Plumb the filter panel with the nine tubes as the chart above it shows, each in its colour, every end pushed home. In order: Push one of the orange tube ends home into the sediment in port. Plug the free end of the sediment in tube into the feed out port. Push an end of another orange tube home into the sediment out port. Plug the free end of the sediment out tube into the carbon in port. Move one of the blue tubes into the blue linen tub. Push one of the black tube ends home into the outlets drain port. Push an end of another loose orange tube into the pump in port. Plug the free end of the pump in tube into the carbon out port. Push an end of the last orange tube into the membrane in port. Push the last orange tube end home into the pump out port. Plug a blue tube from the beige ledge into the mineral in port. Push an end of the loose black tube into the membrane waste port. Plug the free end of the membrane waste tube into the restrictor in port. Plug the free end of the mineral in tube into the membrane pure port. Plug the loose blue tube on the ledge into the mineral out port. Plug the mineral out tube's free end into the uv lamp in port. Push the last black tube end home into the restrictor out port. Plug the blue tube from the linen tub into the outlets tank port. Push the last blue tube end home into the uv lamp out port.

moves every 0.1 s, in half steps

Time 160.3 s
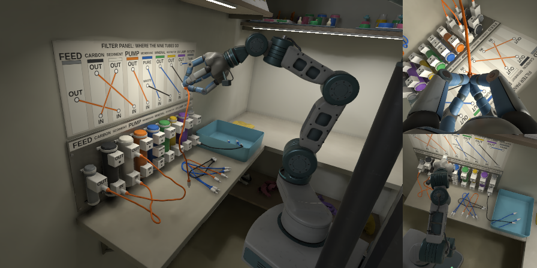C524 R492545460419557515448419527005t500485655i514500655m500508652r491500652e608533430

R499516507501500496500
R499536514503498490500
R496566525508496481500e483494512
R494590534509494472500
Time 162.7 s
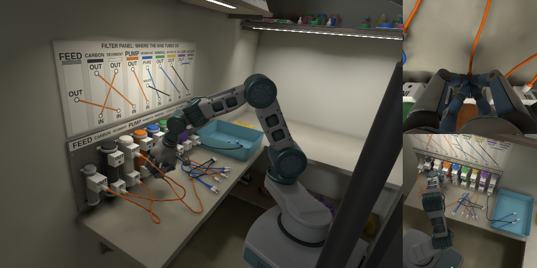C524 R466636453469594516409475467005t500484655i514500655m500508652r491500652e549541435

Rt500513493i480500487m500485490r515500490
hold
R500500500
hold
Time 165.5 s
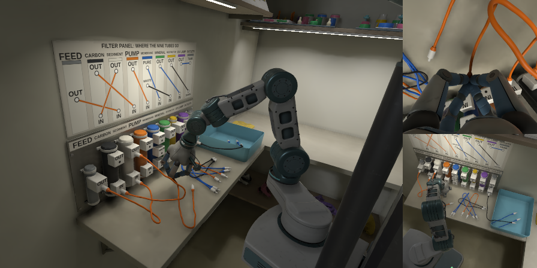C524 R479635451466593517406465503004t500484655i514500655m500508652r492500652e563535435

R434510494532436492500e446522491
R445506503522454494500
R453504509514474498500
R469502511507488501500
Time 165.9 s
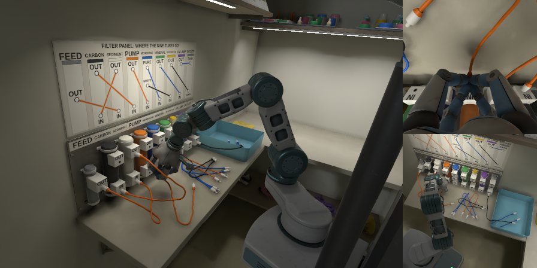C524 R468636451464591520409471470004t500484655i514500655m500508652r492500652e553539434

R483500509t500529479i458500462m500465466r535500467
R489498507t500525484i464500470m500470474r530500475
Rt500520488i470500478m500476482r524500482
Rt500515492i477500485m500483488r517500489
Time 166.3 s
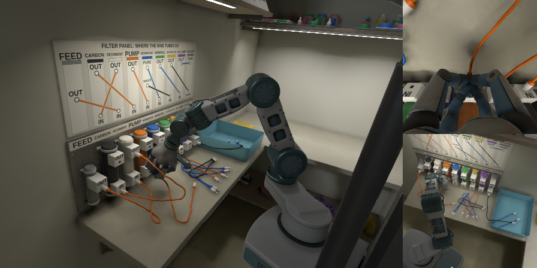C524 R466636453464591520409471470005t500484655i514500655m500508652r491500652e551540434

Rt500513493i479500487m500485490r515500491
Rr515500490
hold
hold
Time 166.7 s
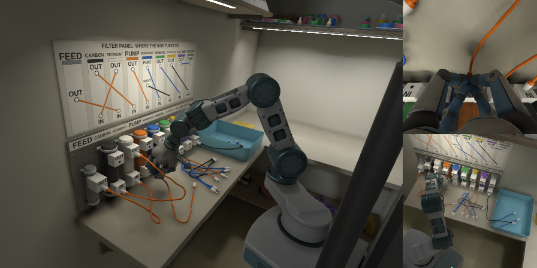C524 R466636453464591520409471470005t500484655i514500655m500509653r491500653e551540434

R498500503498500499500
R495498504498498496500
R492498504498496493500
R490496503498494493500
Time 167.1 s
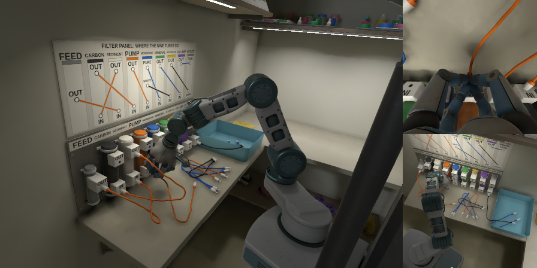C524 R465636453467592518409473468005t500484655i514500655m500509653r491500653e550541435

R491496505496496495500
R491498505497498498500
R491500505
R491500505
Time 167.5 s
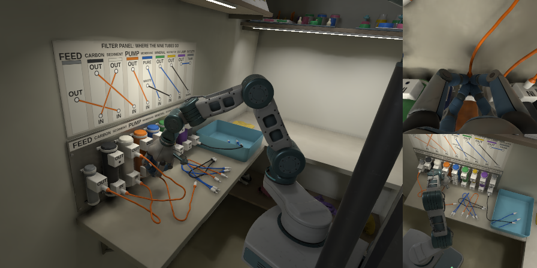C524 R463636454468593516409474467006t500484655i514500655m500509653r491500653e547542436

R494498505
R494498505t500515492i477500485m500482488r518500488
R494498505t500519489i472500480m500477483r523500483
Rt500522486i467500474m500472478r527500478
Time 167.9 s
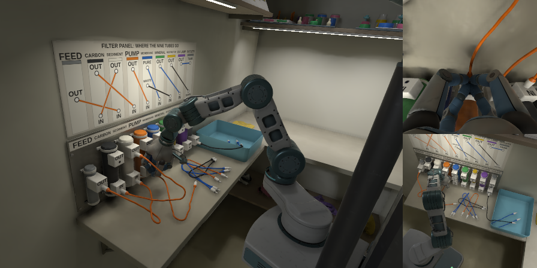C524 R462635454468594516409475467005t500484655i514500655m500509653r491500653e547542436

Rt500525483i463500469m500468473r531500473
Rt500528480i460500464m500465468r535500469
Rt500531477i456500459m500462463r538500464
hold
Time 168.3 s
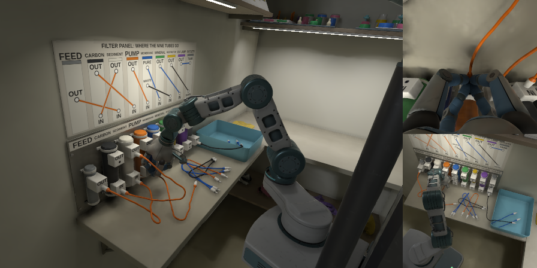C524 R462635454468594516409475467004t500485655i513500655m500508652r492500652e547542436

hold
R498500503507500513500r537500464
R498500503516500525500
R502500501519500530500t500529479i459500462m500464466r535500467
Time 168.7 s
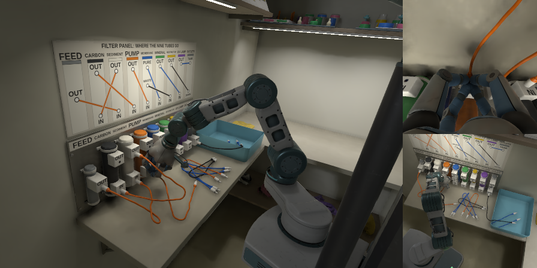C524 R462636455458588522412467465004t500485655i513500655m500508652r492500652e549541435

R502498501518502532500
R499496502518502532500t500531477i457500458m500462463r537500464
R498496503518500532500
R495496506518500532500
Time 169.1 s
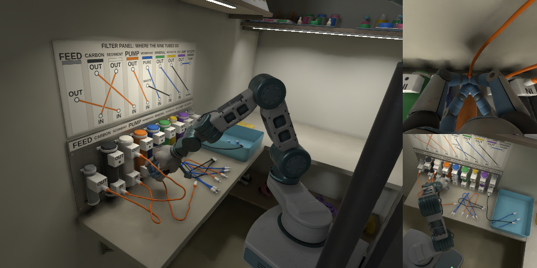C524 R463636454440573532421454460004t500484655i514500655m500508652r492500652e554540432

R492496507518502532500
R492496507518502532500
R492496507520502533500
R491498508520502533500
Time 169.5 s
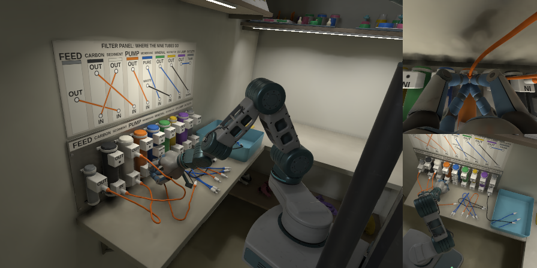C524 R463636454427555541432444454004t500484655i514500655m500508652r492500652e552543426

R489498507518500532500e467544467
R483494512512500520500
R475492519504500508500
R471490521500502500500
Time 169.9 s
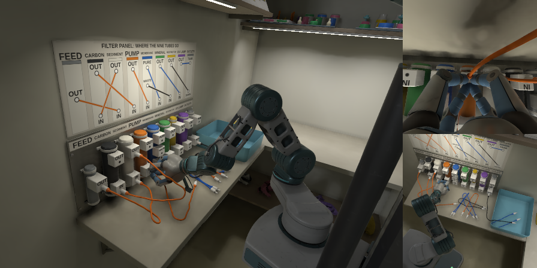C524 R463635454423547543437441451005t500484655i514500655m500508652r492500652e548547423

R470490522498502496500
R475494519495500494500
R485498513493500492500
hold
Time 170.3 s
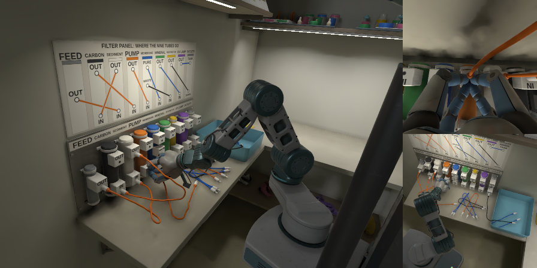C524 R461634455426553541433443453004t500484655i514500655m500507652r492500651e550544426

hold
R486500512500502500500
hold
hold
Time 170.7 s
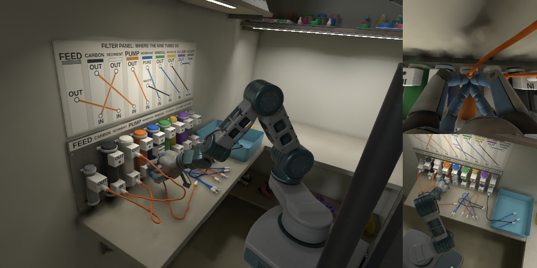C524 R461634455426553541433443453004t500484655i514500655m500507652r492500651e550544426

R488500509
R494500505
R499500502
R503500500498500499500t500531477i456500459m500464465r536500466
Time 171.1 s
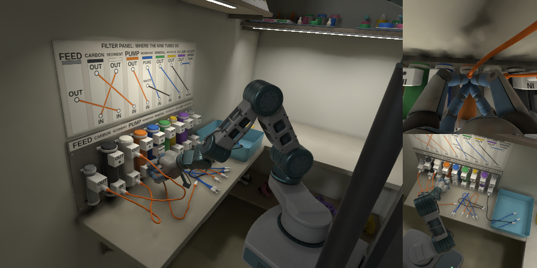C524 R461634455426552541433442453004t500484655i514500655m500507652r492500651e550544426

R506500499t500524485i465500472m500473478r527500478
R508498496t500508496i487500492m500494496r506500496
R513490493t500496502i505500501m500512505r488500505
R520484490t500494503i509500503m500514506r487500506
